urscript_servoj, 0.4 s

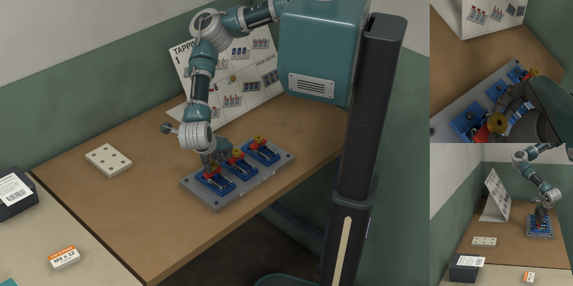R joints 66 -1 -119 93 77 -103 -158, 302 26 84, 0 -5 -100, -11 -99 5, 22, tips 14 30 124, 24 68 125, 6 67 125, -10 40 63, -21 39 57. Torso joints 862. Base. Camera -168 1181 1159, 29 -73 -62, -93 -37 0
servoj([1.1465, -0.0221, -2.0731, 1.6288, 1.3374, -1.7949, -2.7544])
rq_move(196)
set_thumb([0.014, 0.030, 0.124])
set_index([0.024, 0.068, 0.125])
set_middle([0.006, 0.067, 0.125])
set_ring([-0.010, 0.040, 0.063])
set_little([-0.021, 0.039, 0.057])
set_torso([0.862])
set_base([0.000, 0.000, 0.0000])

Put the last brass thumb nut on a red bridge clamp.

servoj([1.0666, 0.1161, -1.8627, 1.5019, 1.5573, -1.7171, -2.3643])
rq_move(236)
set_thumb([0.017, 0.049, 0.117])
set_index([0.023, 0.057, 0.122])
set_middle([0.006, 0.056, 0.121])
set_ring([-0.010, 0.040, 0.058])
set_little([-0.021, 0.040, 0.054])
set_base([0.000, 0.000, 0.0004])
